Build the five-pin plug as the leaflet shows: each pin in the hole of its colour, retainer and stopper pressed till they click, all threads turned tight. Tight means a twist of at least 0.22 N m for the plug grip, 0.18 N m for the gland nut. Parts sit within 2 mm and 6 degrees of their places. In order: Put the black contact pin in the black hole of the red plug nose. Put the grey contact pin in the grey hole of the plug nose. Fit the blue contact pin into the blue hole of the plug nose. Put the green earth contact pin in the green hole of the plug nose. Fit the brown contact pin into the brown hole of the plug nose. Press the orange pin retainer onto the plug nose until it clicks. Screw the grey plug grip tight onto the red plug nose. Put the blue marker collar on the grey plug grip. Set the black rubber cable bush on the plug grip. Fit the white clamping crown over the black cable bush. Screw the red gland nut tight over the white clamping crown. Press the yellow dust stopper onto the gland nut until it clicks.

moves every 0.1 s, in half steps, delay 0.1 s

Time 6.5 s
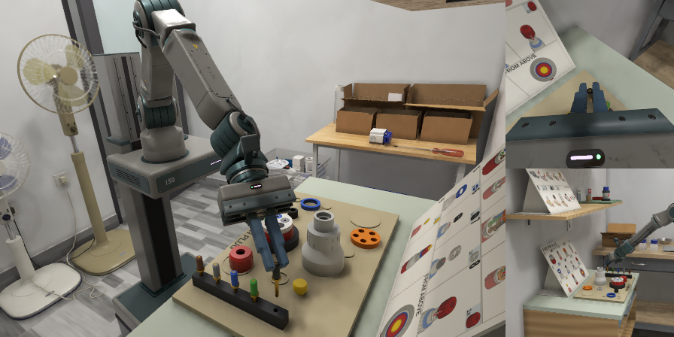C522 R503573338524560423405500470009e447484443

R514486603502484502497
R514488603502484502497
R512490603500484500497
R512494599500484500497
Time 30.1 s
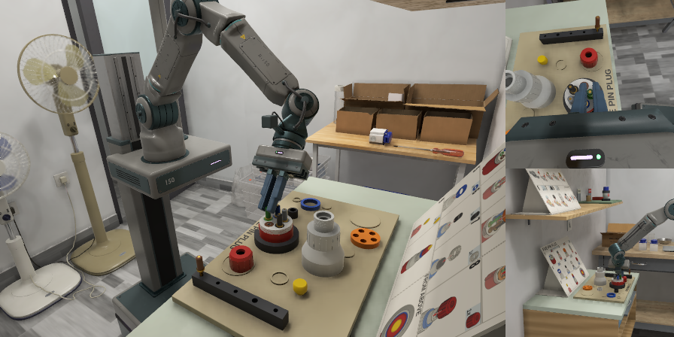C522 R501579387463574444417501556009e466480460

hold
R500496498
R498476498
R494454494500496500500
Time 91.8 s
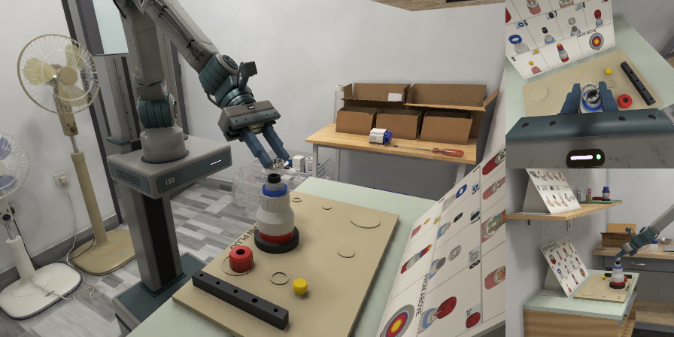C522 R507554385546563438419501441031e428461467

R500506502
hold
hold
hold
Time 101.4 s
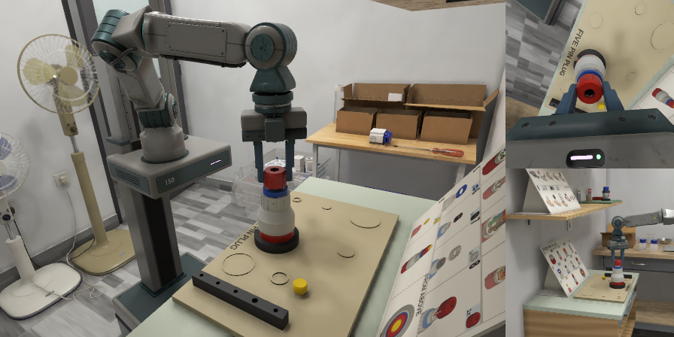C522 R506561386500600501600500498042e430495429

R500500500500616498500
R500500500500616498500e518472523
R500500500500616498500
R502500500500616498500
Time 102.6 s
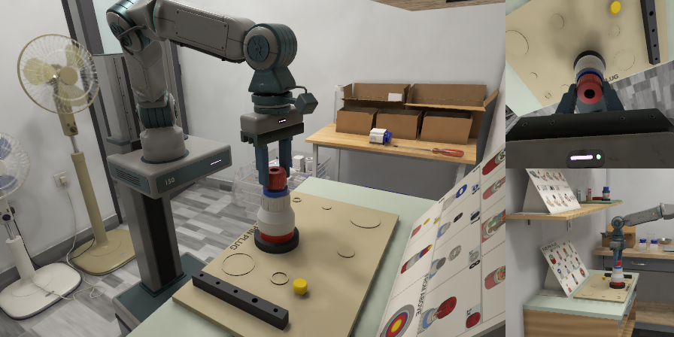C522 R506561386500600501415501447042e437485438

R502500500500616500500e500502498
R502500500500616498500e502498502
R502502500500616498500e500500500
R502502500500616500500e502500500
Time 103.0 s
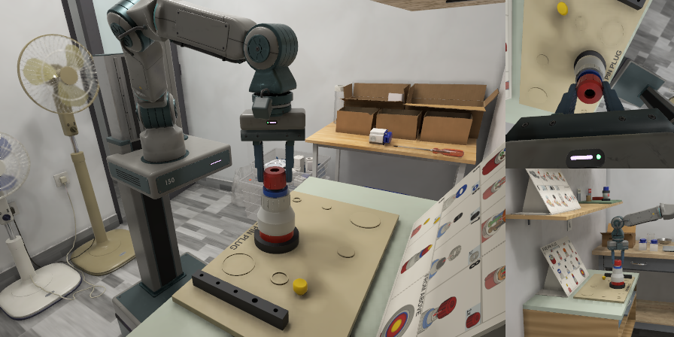C522 R506561386500600501404500526042e437485438

R502502500500616500500e500500498
R502502498500618498500e500500498
R502502498500618498500e502500502
R502502498500616498500
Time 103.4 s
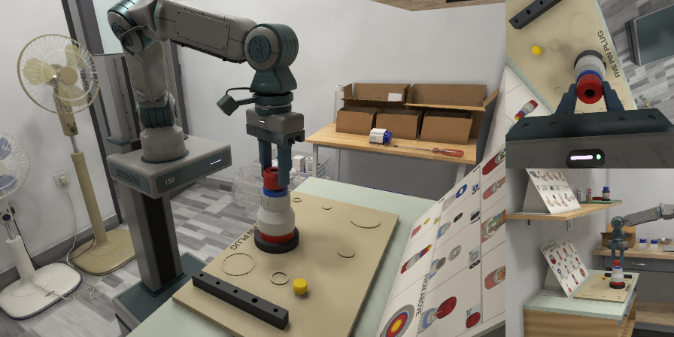C522 R506562386500600501454499589042e438485438

R502502498500616500500
R500502498498616500500
R500502498498608498500
R500500498500570498500
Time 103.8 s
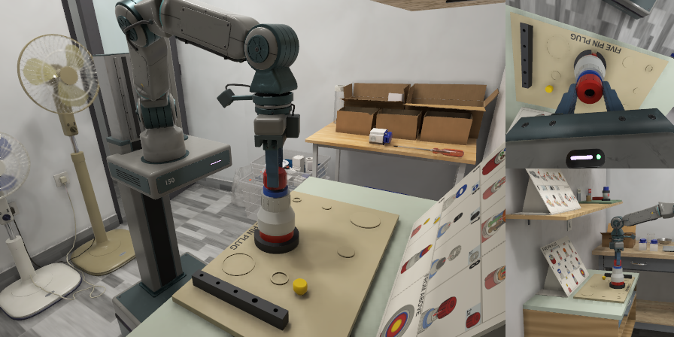C522 R506562386500600501533499594042e441483441

R502500498500530500500
hold
hold
R500500500500500500511
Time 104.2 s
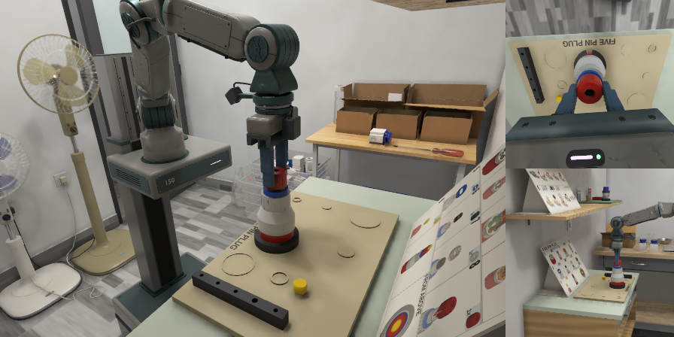C522 R506562386500600501553499585042e442482443

hold
R500500500500492500500
R500500500500454498500
R500500500500414498500
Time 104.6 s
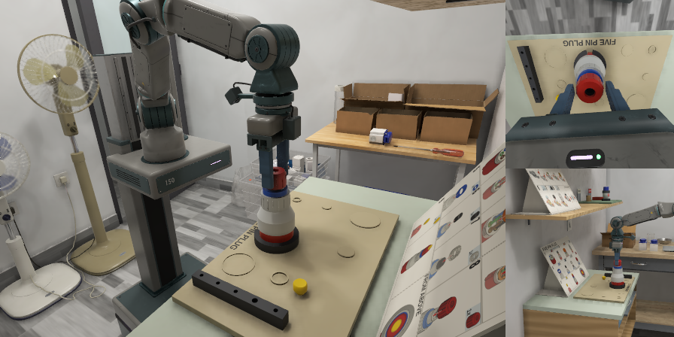C522 R506562386500600501549499587053e442483442

R500500500500394500500
R500500500500388500500e474518474
R500500502500388500500
R498500500500388500500
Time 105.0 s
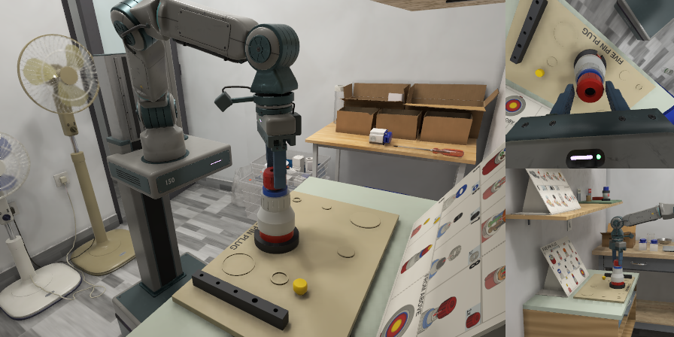C522 R507562386500600501487499599053e439485439

R500500502500388500500
R500500500500388500500
R498500500500388500500e480522479
R498500500500388500500
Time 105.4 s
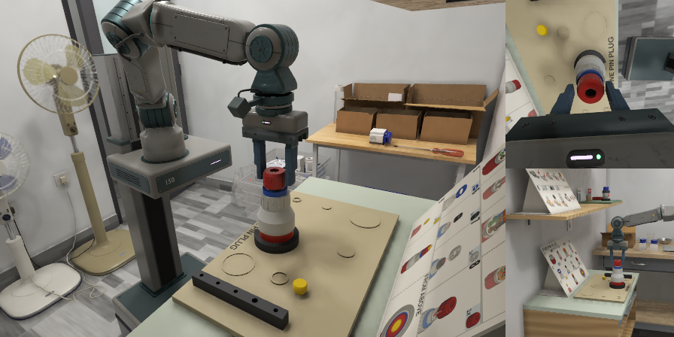C522 R506562386500600501414499552053e435488435

R500500500500388500500
R500500500500388500500
R500500500500388500500
R498500500500386500500
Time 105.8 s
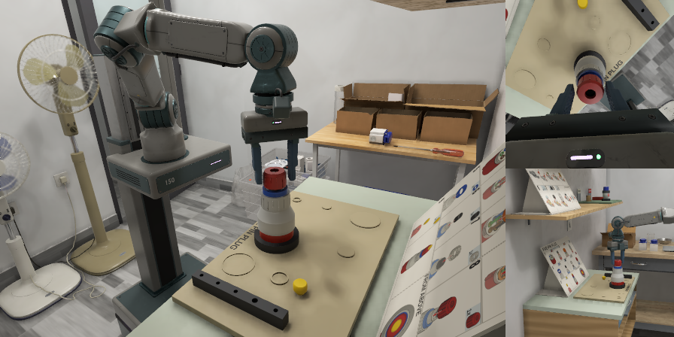C522 R506561386500600501401500485053e432493431

R500500500500386500500
R500500500500388500500
R500500500502388500500
R500500500502388500500
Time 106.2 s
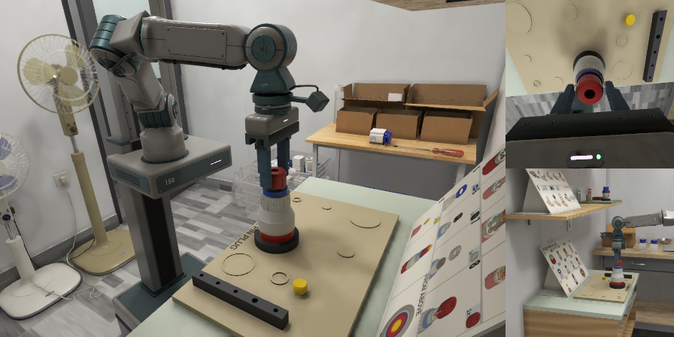C522 R506561386500600500442500418053e429497428

R500502500500388500500
R500500500500388500500
R498500500500388500500
R500500498500388500500
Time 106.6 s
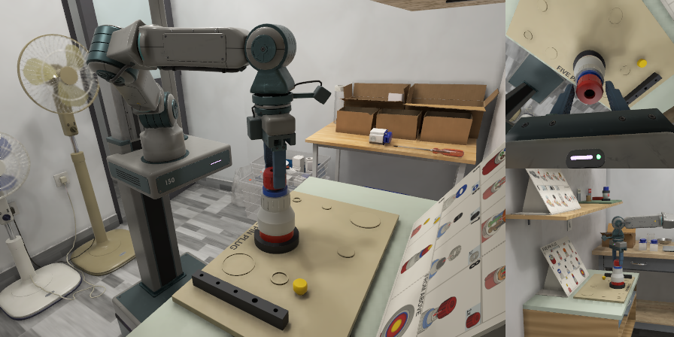C522 R506561386500600501528501404053e428501425

R500500498500388500500
R502500500500388500500
R502500500500388500500
R500500500500386500500
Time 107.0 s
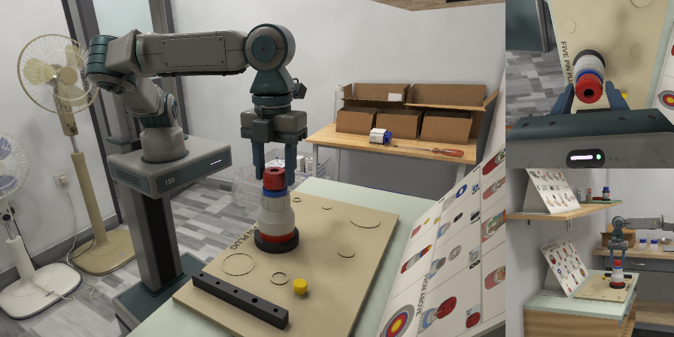C522 R506561385501600500588500453053e426506423

R500500500500386500500
R500500500500388500500e499526488
R500500500500388502500
R502500500500388500500
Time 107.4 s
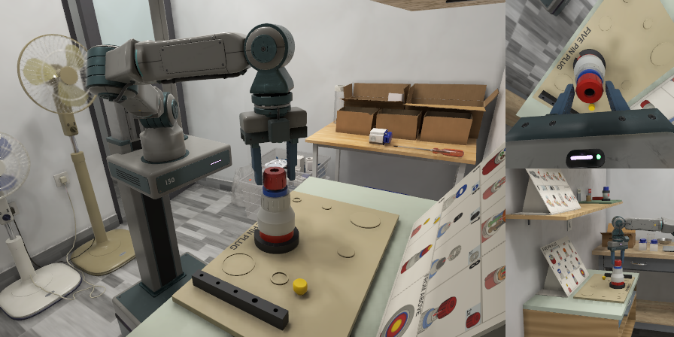C522 R506561385501600501598499521053e426510421

R502500502500388500500
R500500502500394500500
R500500500500432500500
R500500500500472500500
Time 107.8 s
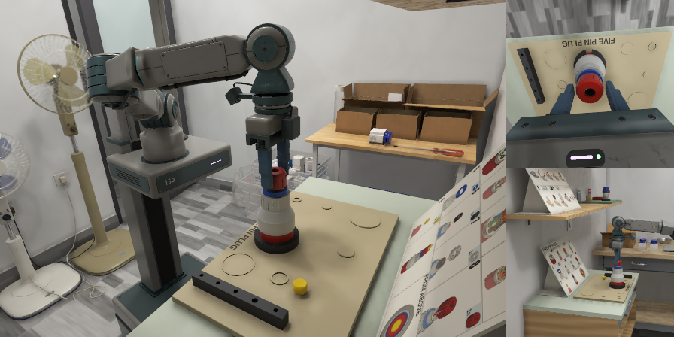C522 R506561386501600501549499587053e426514419

hold
R500500500500500500478
hold
hold
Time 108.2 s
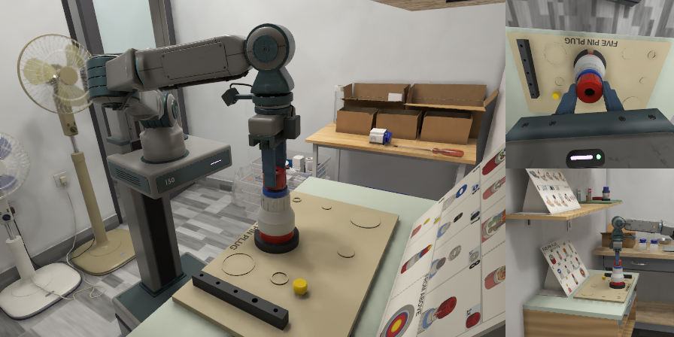C522 R506561386501600501544499590041e426514419

hold
R500500500500508500500
R500500500500544500500
R500500500500584500500e502492502
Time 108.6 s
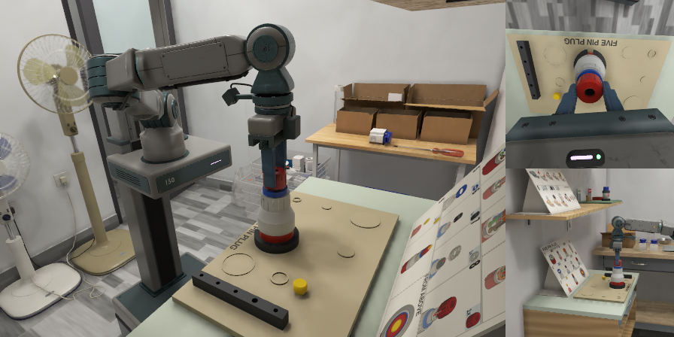C522 R506561386501600501548499587041e426514419

R500500500500606500500
R500500500500610500500
R498500500500610500500
R500500500500610500500
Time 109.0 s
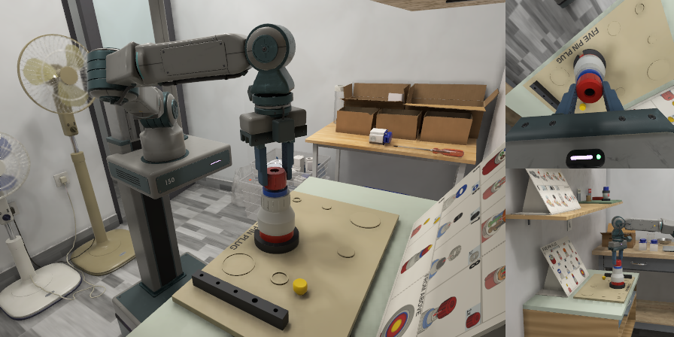C522 R506561385501600501595499532041e426511420

R500500500500612500500
R500500500500612500500
R500500502500610500500e501484508
R500500502500610500500
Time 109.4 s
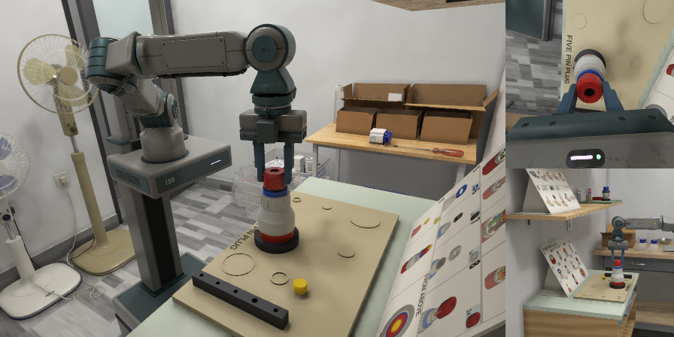C522 R506561385500600501590500456041e426507422

R500500502500610498500
R500500500500612498500
R502500500500612500500
R502500500500612500500
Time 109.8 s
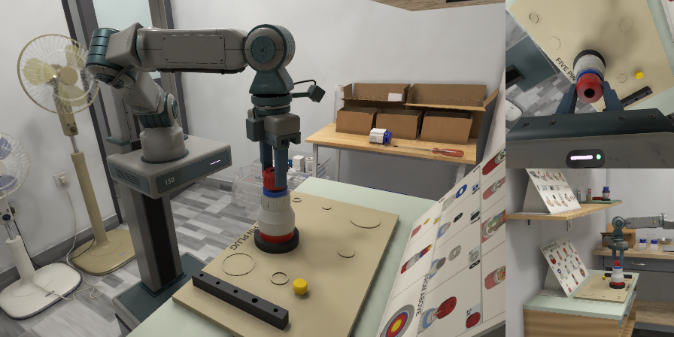C522 R506562386500600501542501409041e427503424

R502500500500610498500
R502502500498610498500e503482512
R502500500498610498500
R502500500498610500500
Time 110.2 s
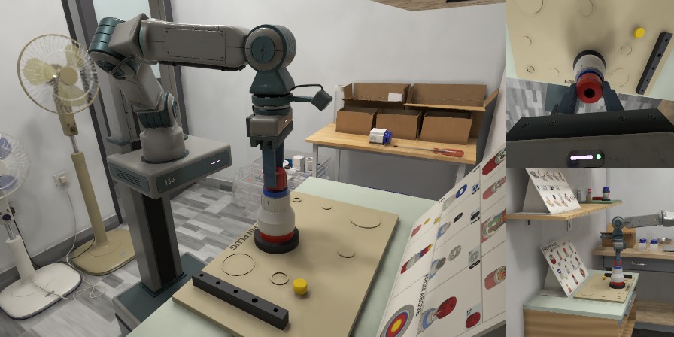C522 R506562386500600501456501410041e429498427

R502502500500612498500
R502502498498612498500
R502502498498610500500
R502500498500610500500
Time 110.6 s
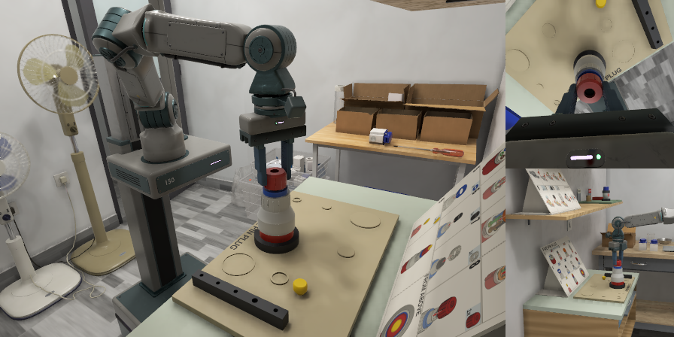C522 R506562386500600501409501459041e431493430

R502500498498612500500
R502500498498612500500
R502502498498610500500
R500500498498610500500
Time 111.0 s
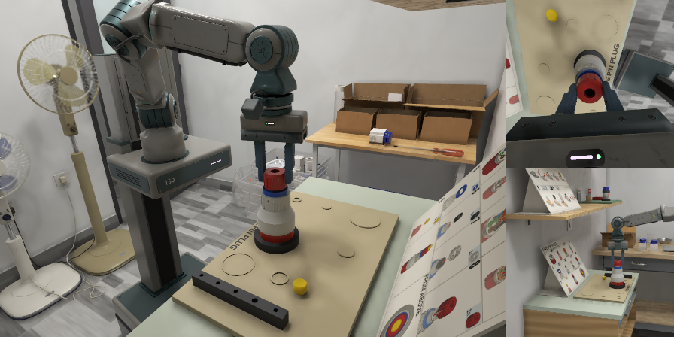C522 R506562386500600501410499544041e434489434

R500500498498610500500e511486515
R500500498500610500500
R500500498500612500500
R500500498500612500500
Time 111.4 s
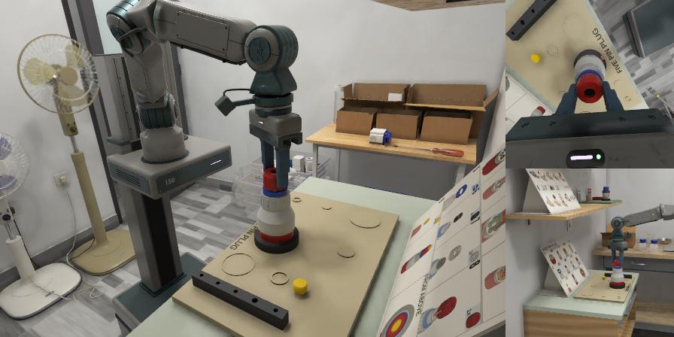C522 R506562386501600501467499594041e437486437

R500500498498610502500
R500500498500602500500
R500500498500568500500
R500500500
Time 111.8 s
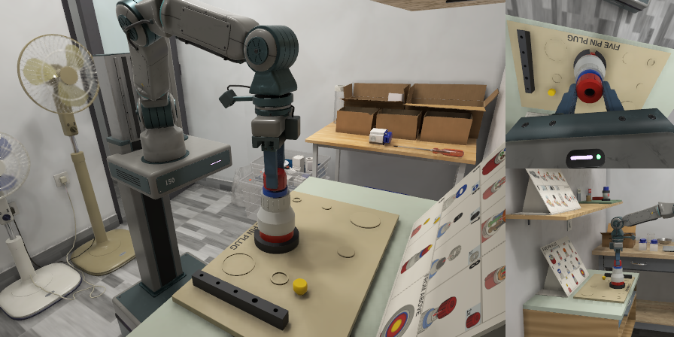C522 R506562386501600501540499592041e441483441

hold
hold
R500500500500500500512
hold
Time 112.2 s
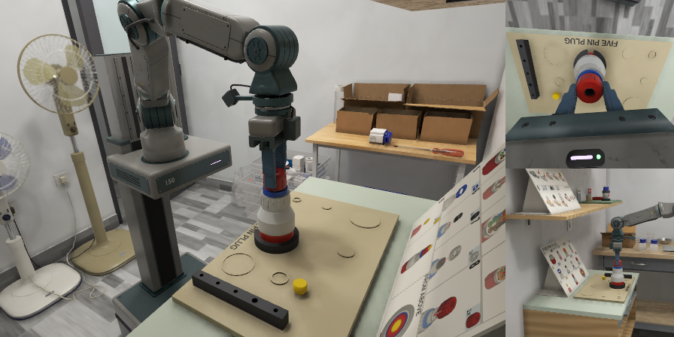C522 R506562386500600501544499590041e442483442

hold
hold
R500500500500476500500
R500500500500436500500
R500500500500406500500
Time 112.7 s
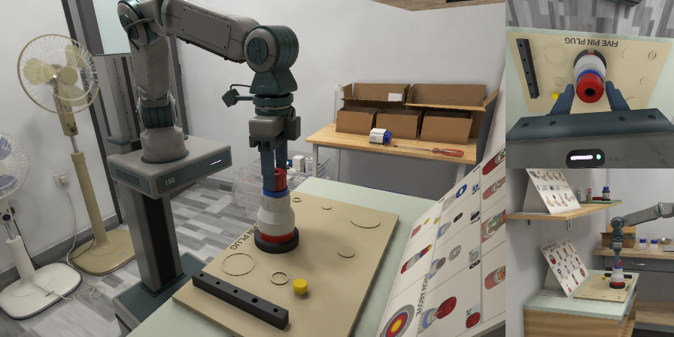C522 R506562386500600501539499592053e441483442

R498500500500394500500
R500502502500392500500
R500500502500392500500
R500500500500392500500
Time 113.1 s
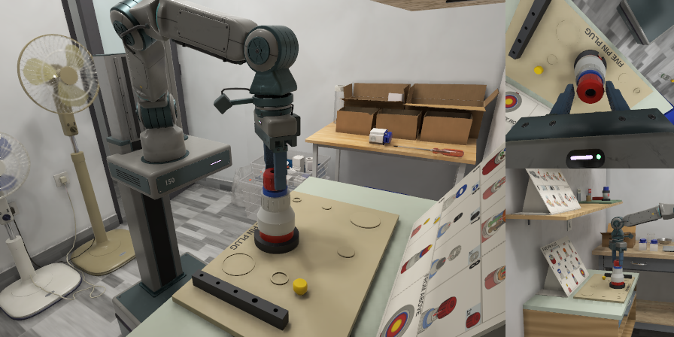C522 R506562386500600501470499595053e438485438

R500500500500392500500e478518478
R498500500500392500500
R498500500500394500500
R500500500500394500500
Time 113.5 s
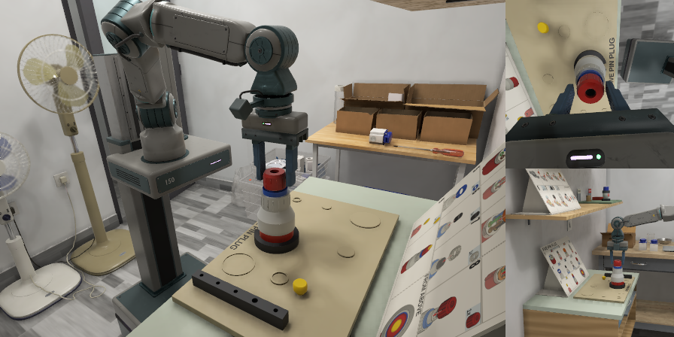C522 R506562386500600501417499556053e434489434

R500500500500392500500
R500500500500392500500
R498500500500392500500
R500500500500392500500
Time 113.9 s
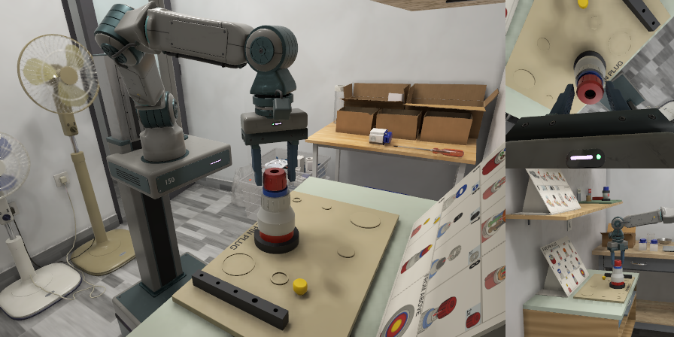C522 R506562386500600501403500474053e432492431

R498502500500392500500
R500500500500392500500e487528481
R500500500500394500500
R500500500500416500500
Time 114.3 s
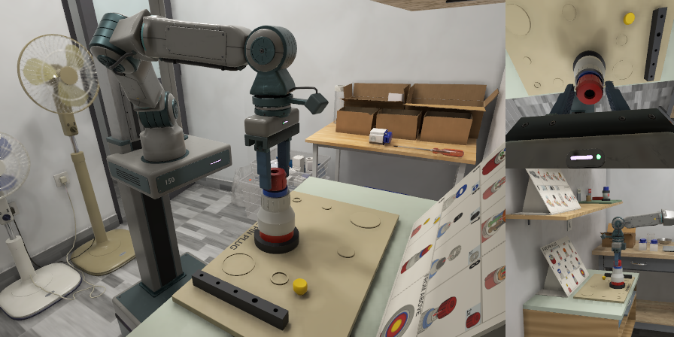C522 R506562386500600500448500414053e429497428

R500500500500456500500
hold
hold
R500500500502500500478
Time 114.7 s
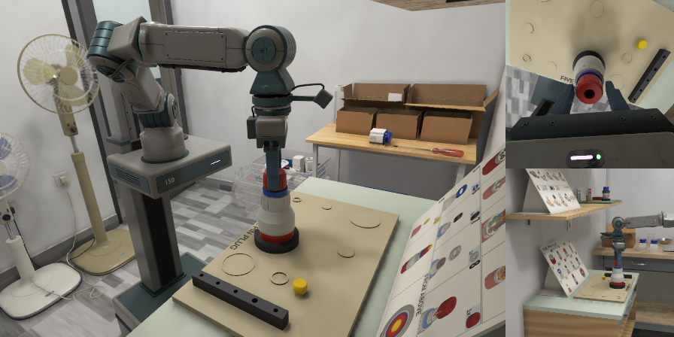C522 R506562386500600500484500401053e428500426

hold
R500500500500500500500
hold
R500500502500524500500
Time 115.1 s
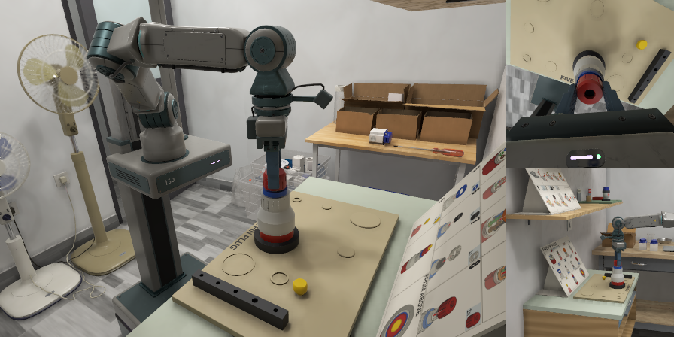C522 R506562386500600501484501401042e428500426

R500500500500564500500
R500500502500596500500
R500500502500606500500
R502500502500608500500
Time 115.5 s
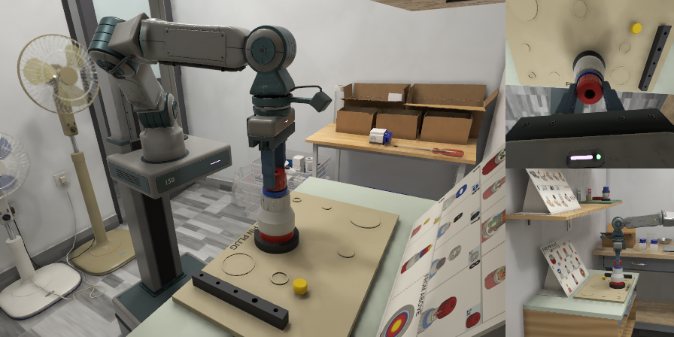C522 R506562386500600500448500414042e429497428

R502500500500608498500
R502500500500608498500
R502500500500608498500
R502500500500608498500
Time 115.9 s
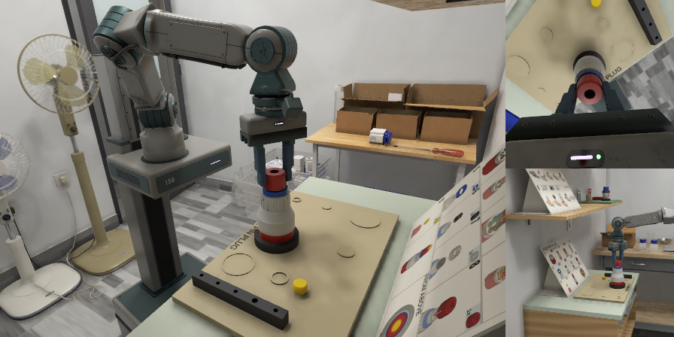C522 R506562386500600500406500465042e432492431

R502500500500608498500e509486513
R502500500500608498500
R502500498500608498500
R502500498498608498500
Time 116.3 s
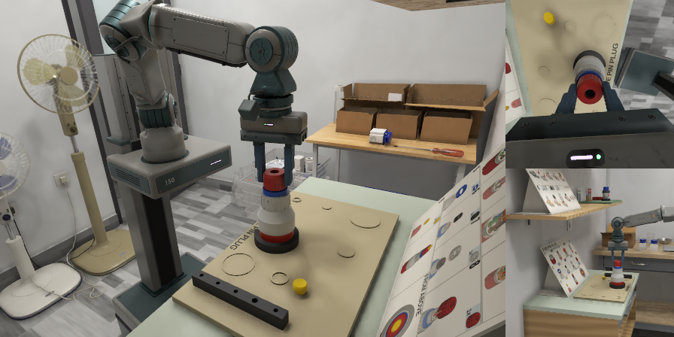C522 R506562386500600501412499548042e434489434

R502500498498608498500
R502500498498608500500
R502500498498608500500
R502500498498608500500
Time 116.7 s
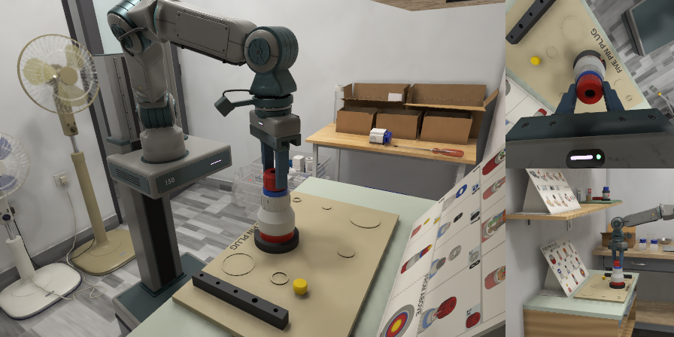C522 R506562386500600502470498595042e438486438

R500500498498608500500
R500500498498584500500
R500500498498544500500
hold
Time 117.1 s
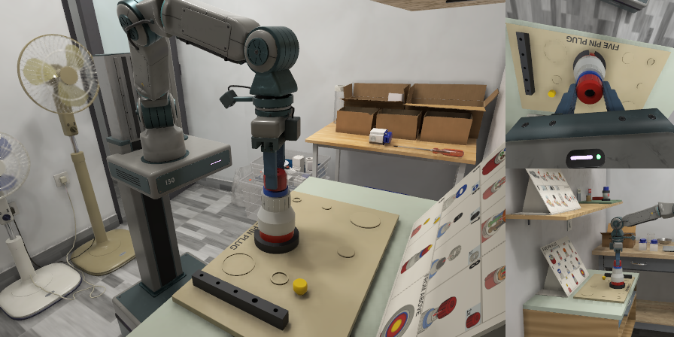C522 R506563386500600502540499592042e442483442

hold
R500500498498500500511
hold
hold
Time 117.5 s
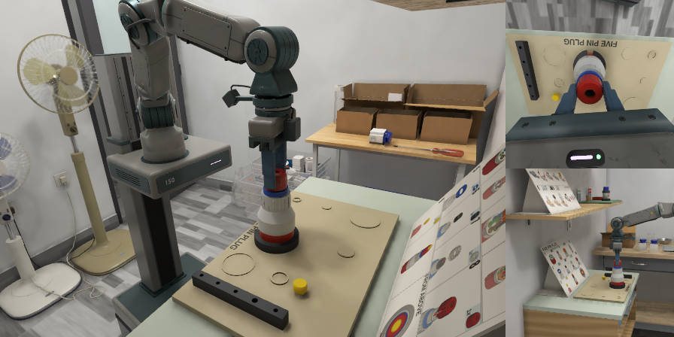C522 R506563386500600502545499589042e442483442

hold
R500500502500492500500
R500500500500456500500
R500500500500418500500
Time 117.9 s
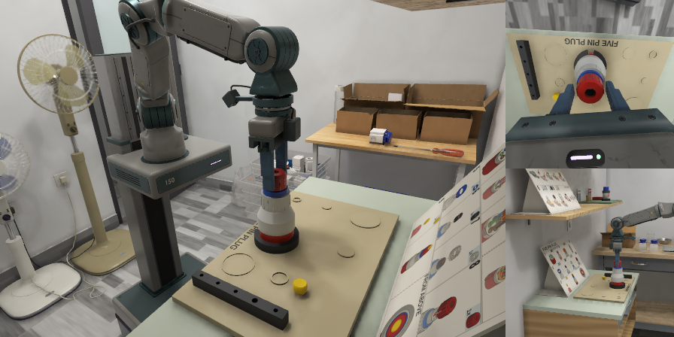C522 R506563386500600501544499590053e442483442

R500500500500398500500e478514478
R500500502500392500500
R500502500500392500500
R500500500500392500500
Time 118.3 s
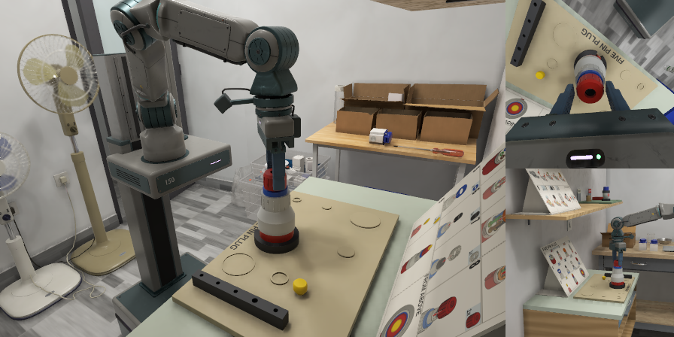C522 R506562386500600501490499599053e438485438

R500500500500392500500
R498500500500392500500
R498502502500392500500
R500500500500392500500
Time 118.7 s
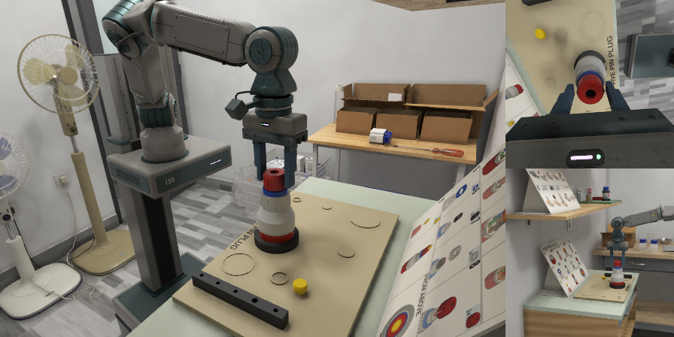C522 R506562386500600501418500557053e435488435

R500500502500392500500
R500500500500392500500e484524479
R500500500500392500500
R498500500500392500500
